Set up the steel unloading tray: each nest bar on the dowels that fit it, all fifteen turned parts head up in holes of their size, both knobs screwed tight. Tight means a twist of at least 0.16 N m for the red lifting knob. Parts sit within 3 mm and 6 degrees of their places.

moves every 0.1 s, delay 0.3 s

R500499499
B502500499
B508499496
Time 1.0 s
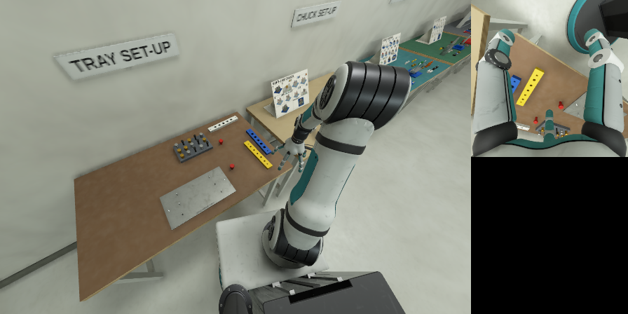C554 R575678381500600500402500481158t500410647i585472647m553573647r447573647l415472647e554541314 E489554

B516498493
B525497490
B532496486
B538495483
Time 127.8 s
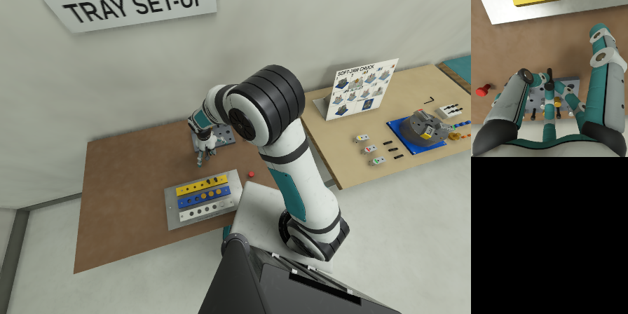C566 R466690345500600500428500569012t500486645i591470644m508511646r492512646l406470643e513552298 E518566

R487504447499491501500t500517489m489486489
R488507449499491501500r510486490
R491512460499493500500
R494516474499495500500
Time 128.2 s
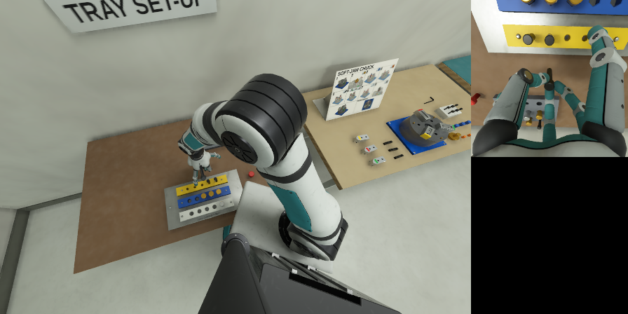C566 R460691322500600501419500558012t500486645i590471645m508511646r492512646l410471645e511547287 E518566

R497511488
R500503496
hold
hold
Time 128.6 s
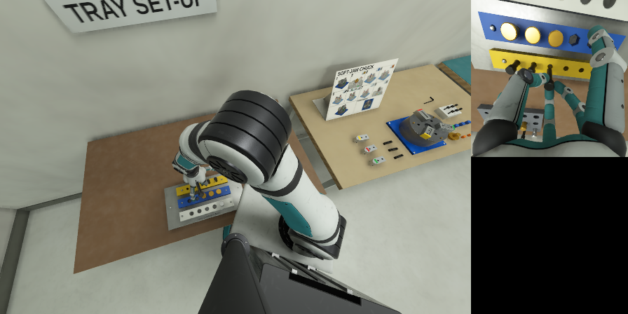C566 R456697307501600500413500550012t500486645i590471645m508511646r491512646l411471645e505548281 E518566

hold
hold
R501499501
hold
hold
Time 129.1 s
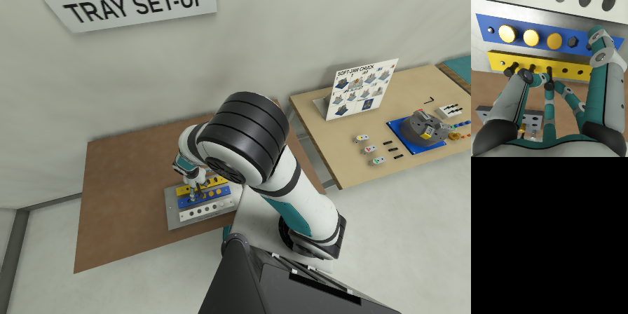C566 R456697307500600500413500550012t500486645i590471645m508511646r491512646l411471645e505549281 E518566

hold
R501501500
R501503500501499500500
R501504501
R502504500500500500500
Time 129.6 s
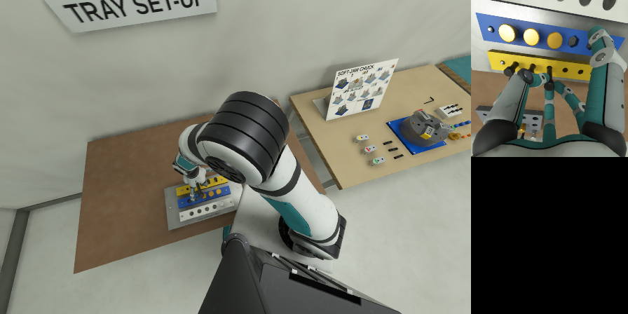C566 R456697307500600500413500550012t500486645i590471645m508511646r491512646l411471645e505549281 E518566

R502504500
R501504499
R500504500
R501504500
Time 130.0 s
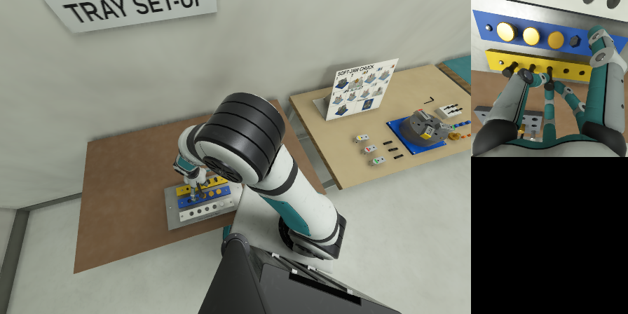C566 R456699308500600500413500550012t500486645i590471645m508511646r491512646l411471645e504550281 E518566

R501504500
R501504499r511487489
R501504499
R501504500
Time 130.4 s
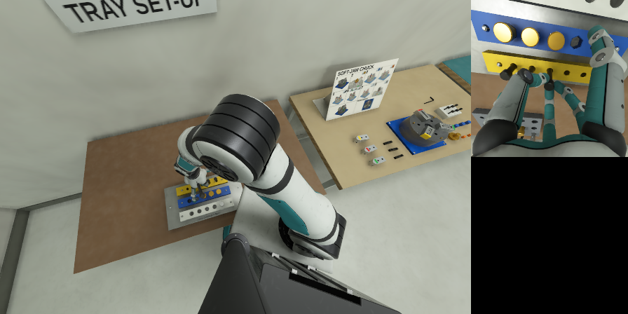C566 R456701308500600500413500550012t500486645i590471645m508511646r491512646l411471645e502551282 E518566

R501504500t500510495m494492495r506492495
Rt500501500m499499500r500499500
R501501500t500499500m500501500r499500500
Rr500501499
